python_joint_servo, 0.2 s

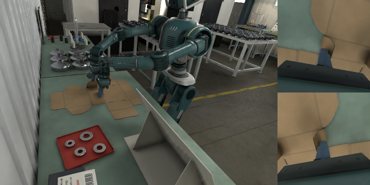R joints 78 16 -94 61 76 -72 48, 595 -100 906, 15 0 -99, -1 -100 0, 0. L joints 78 16 -94 62 76 -72 48, 596 98 906, 16 0 -99, 0 -100 0, 0. Torso joints 464. Base. Camera 810 991 1454, -41 -77 -49, -90 42 9
right.servo_j([1.358, 0.287, -1.633, 1.070, 1.334, -1.261, 0.838])
right.gripper.move(0.000)
left.servo_j([1.358, 0.283, -1.634, 1.074, 1.321, -1.258, 0.842])
left.gripper.move(0.000)
torso.move(0.464)
base.move(0.000, 0.000, 0.000)

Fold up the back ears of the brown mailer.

right.servo_j([1.327, 0.240, -1.642, 1.038, 1.294, -1.222, 0.868])
left.servo_j([1.326, 0.233, -1.641, 1.033, 1.286, -1.220, 0.865])
